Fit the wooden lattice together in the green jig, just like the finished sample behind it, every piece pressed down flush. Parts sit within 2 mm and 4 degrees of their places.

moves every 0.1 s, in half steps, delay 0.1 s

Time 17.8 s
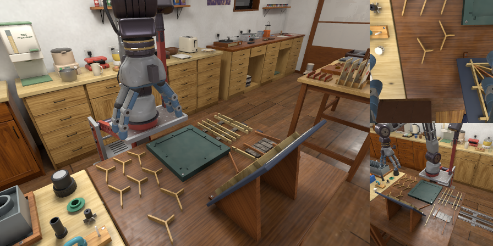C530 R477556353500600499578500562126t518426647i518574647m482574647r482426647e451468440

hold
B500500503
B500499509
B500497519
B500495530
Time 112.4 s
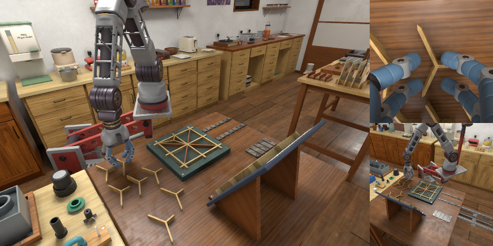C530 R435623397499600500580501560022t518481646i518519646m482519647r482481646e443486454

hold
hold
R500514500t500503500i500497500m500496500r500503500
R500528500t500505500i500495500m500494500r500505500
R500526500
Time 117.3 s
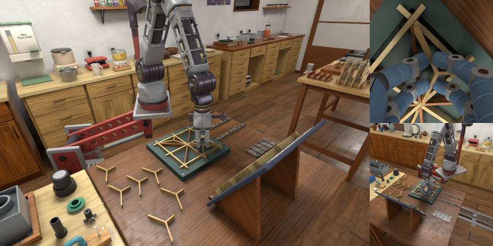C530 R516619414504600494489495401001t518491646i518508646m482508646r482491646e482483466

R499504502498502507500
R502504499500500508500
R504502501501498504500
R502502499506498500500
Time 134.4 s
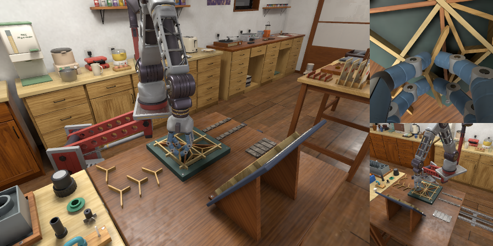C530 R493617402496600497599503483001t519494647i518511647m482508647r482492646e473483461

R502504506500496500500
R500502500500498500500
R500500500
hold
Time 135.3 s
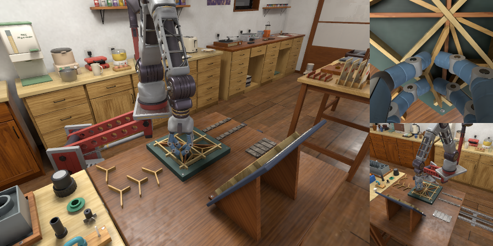C530 R493618404497600498600503492001t519494647i518511647m482508647r482492646e473483461

R501506502501500504500
R504504505502502506500
R504504505504502505500
R502502501507500502500
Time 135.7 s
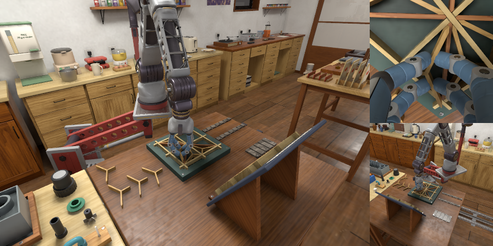C530 R493619405496600499600504494001t519494647i518511647m482508647r482492646e474484460

R501502498506500500500
R501502498503500497500
R499504498500498494500
R496504499499498488500
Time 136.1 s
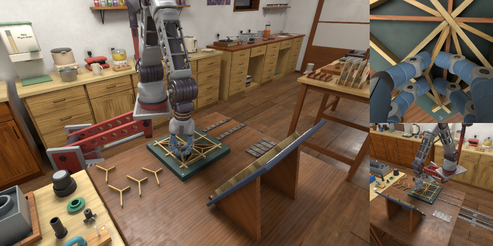C530 R494620405495600503600505494001t519494647i518511647m482508647r482492646e474485459

R496506499499500488500t499514493i501478489m501480490r501519490
R496508501i501478489m501480490r501519490
R498508501i501478489m501480490r501519490
R500504500499500498500i501478489m501480490r501519490
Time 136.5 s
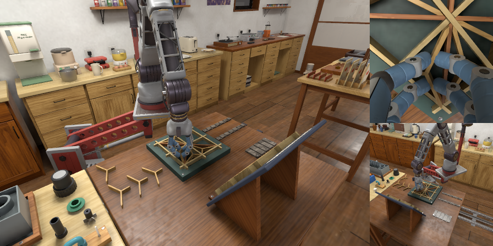C530 R493621405502600502600498494001t518494647i518511647m482508647r482492646e472485458

Ri501478489m501480490r501519490
Ri501478489m501480490r501519490
Ri501478489m501480490r501519490
Ri501478489m501480490r501519490
Ri501478489m501480490r501519490
Rt500507497i501488495m501490496r501510496
R500502500t501500500i500499500m500499500r500501500
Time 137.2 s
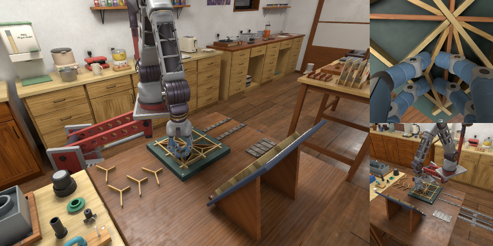C530 R493622405503600502600497494001t518494647i518511647m482508647r482492646e472485458

Rt500499500i500501500m500501500r500499500
R500502500
Rt499500499i500501499m500501499r500500499
R500500500t500499500m500502500r500500499
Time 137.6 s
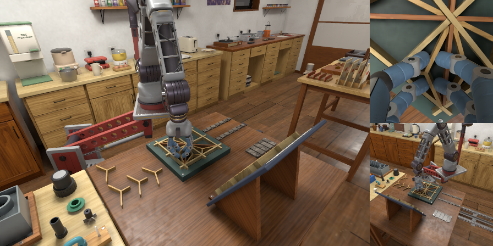C530 R493622405503600502600497494005t519492648i518512647m482509647r482490647e472485458

R500498500t500495499i500505500m500506500r500496499
R500492500t500490499i500509500m500510500r500491500
R500488500499502502500t500489499i500509500m500511500r500491500
R498484501497508505500i500506500r500494501
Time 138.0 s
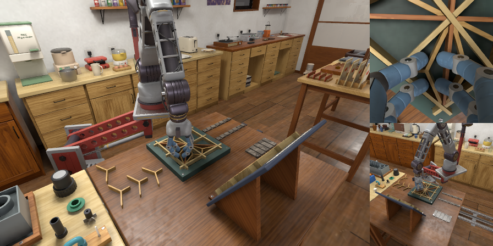C530 R493621405503600502600497494013t519487646i518516647m482513646r482487646e472485458

R490486501497510505500t500498500i500499500m500501500r500499500
R478490502t500502500i500497500m500497500r500502500
R478500502i500496500r500502500
R488510501t500502500
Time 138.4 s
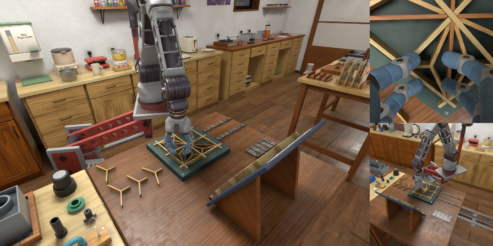C530 R491618405500600500599500489023t518481646i518519647m482519646r482481646e471483460

R498514501i500499500
R500512500
R500508500
hold
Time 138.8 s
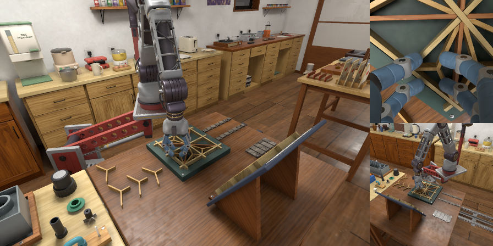C530 R490621405500600501599500489019t518483646i518517647m482517646r482483646e470484459

hold
R500496500t500498501i500502501m500502501r500498501
R498486499500498500500m500503501r500497501
R486474485500490500500t500499500i500502500r500498500
R468470467500480500500m500501500
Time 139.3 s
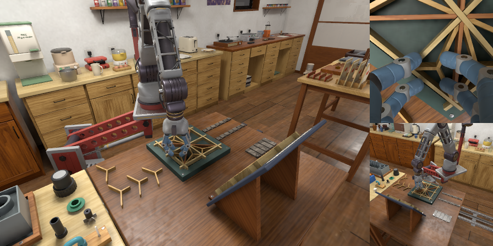C530 R489620405500600500599500490021t518481647i518518647m482518647r482482647e470483460

R440480442500462500500
R418492419500448500500
R406500408500440500500
R406504408498440501500
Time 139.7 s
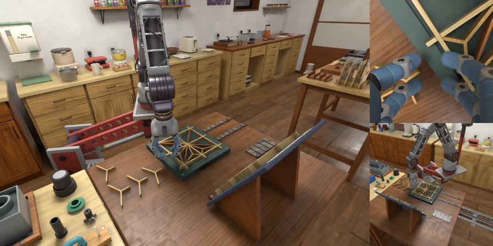C530 R478615394500600500599500515022t518481646i518519647m482519647r482481646e464484456

R415516418498446501500
R427528429498452501500
R449536450498466501500
R468534467499478502500
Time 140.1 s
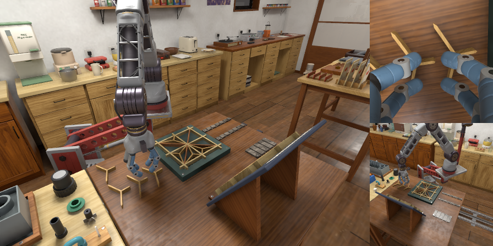C530 R460618376500600500585500552022t518481646i518519647m482519647r482481646e455492445

R486522485
hold
hold
R502498499500500500500
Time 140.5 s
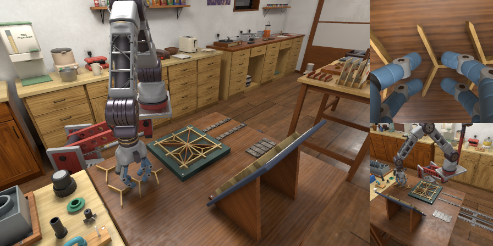C530 R456623372499600500580501560022t518481646i518519647m482519647r482481646e453496441

hold
R500500500
R500504500t500501500i500498500m500498500r500501500
R500516500t500505500i500495500m500495500r500505500
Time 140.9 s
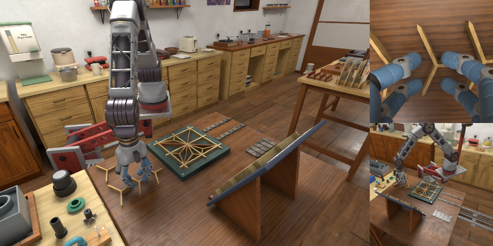C530 R456623372499600500580501560022t518481646i518519647m482519647r482481646e453496441

R500528500i500495500m500495500
R500524500t500505500i500495500m500495500r500505500
R500514500t500505500i500495500m500495500r500505500
R500506500t500505500i500495500m500495500r500505500
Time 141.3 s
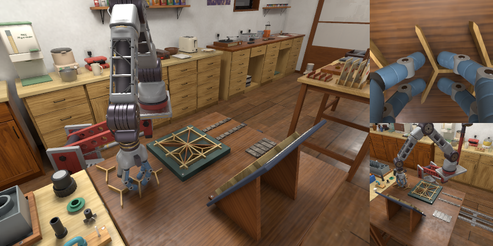C530 R456627372499600500580501560012t518486646i518515647m482514647r482485646e454498439

Rt500505500i500495500m500494500r500505500
Rt500505500i500495500m500494500r500505500
Rt500501500i500498500m500498500r500501500
Rt500505497i500491496m500492496r500508496
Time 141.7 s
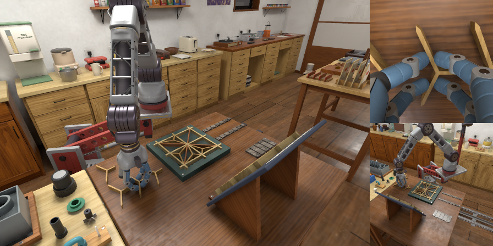C530 R456628372499600500580501560004t518491647i518511647m482510648r482490647e454499439

R500502500t500510495i500484492m500484492r500515493
Rt500514493i500479489m500480489r500520490
Ri500481490
R500490500
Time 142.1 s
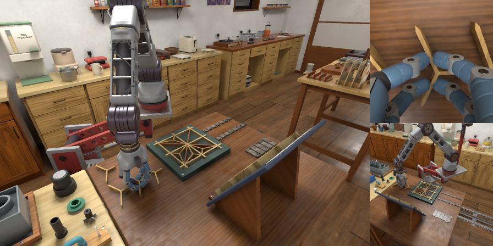C530 R456628372499600500580501560001t518492646i518509646m482508646r482491646e454499438

R500472500
R508448506500496500500
R521426517500492500500
R544432538500484500500
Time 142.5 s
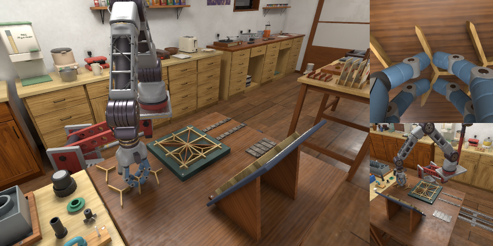C530 R456622372499600500579501561001t518492646i518509646m482508646r482491646e454496441

R568464558502474501500
R586492572502466501500
R589500575502464501500
R590500577502464499500
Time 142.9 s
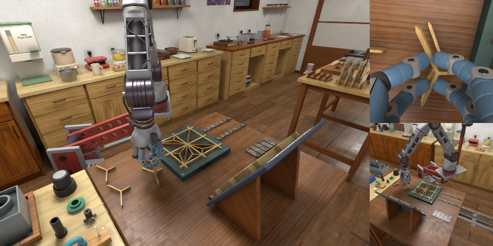C530 R469613383499600500568501573001t518492646i518509646m482508646r482491646e460487452

R590500577504464499500
R590498577504466499500
R589500575504466501500
R589500575504464501500
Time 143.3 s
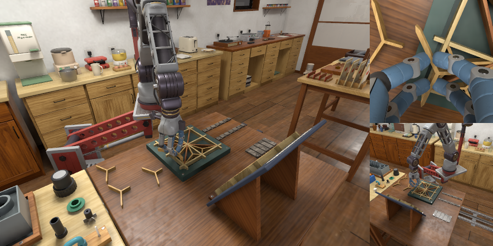C530 R488613399498600501547500588001t518492646i518509646m482508646r482491646e469483460

R589500575504464499500
R584506572502468499500
R576518564502472499500
R558524553504476499500
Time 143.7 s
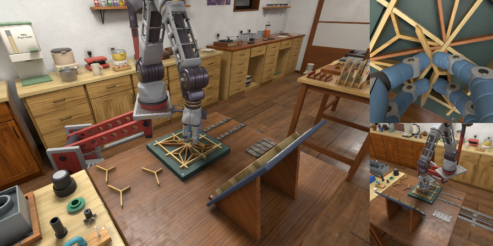C530 R506614415497600502523499597001t518492646i518509646m482508646r482491646e478481468

R538520533504484499500
R521514517502492499500
hold
R502502501
